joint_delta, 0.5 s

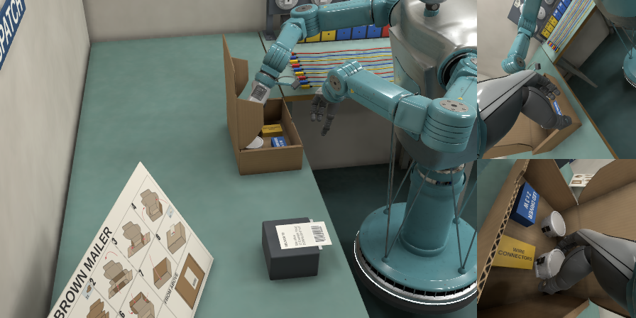R joints 90 26 -83 92 52 -56 7, 632 -46 792, 29 -18 -94, 52 85 0, 76, tips 15 2 125, 21 92 125, 4 93 126. L joints 122 58 -101 124 108 -50 -31, 457 137 902, 18 0 -98, -1 100 0, 52, tips 15 -13 125, 21 -80 126, 4 -80 126. Torso joints 162. Base. Camera 844 1412 1753, -10 -80 -59, -99 13 -1

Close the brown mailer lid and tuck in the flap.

R539502524514543458488501t500500500i500500500m500499499 L500500500500500500500501t500500500i500500500m500500500
